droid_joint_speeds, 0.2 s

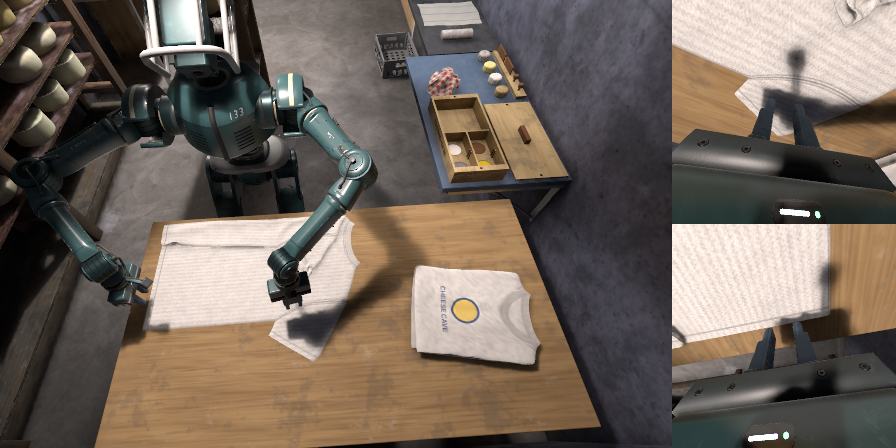R joints 92 52 -111 92 -89 71 -50, 487 -292 78, 0 0 -100, 100 1 0, 26. L joints 94 32 -113 84 -91 64 -115, 550 169 86, 16 -1 -99, -19 98 -4, 26. Torso joints 407. Base. Camera 886 296 1060, -52 2 -85, 7 100 -3

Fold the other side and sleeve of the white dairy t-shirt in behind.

[-0.09, -0.22, 0.06, -0.42, 0.09, -0.01, -0.20, 0.76, -0.18, -0.16, 0.05, -0.61, -0.05, -0.20, -0.36, 0.76, 0.000, 0.000, 0.000, 0.00]
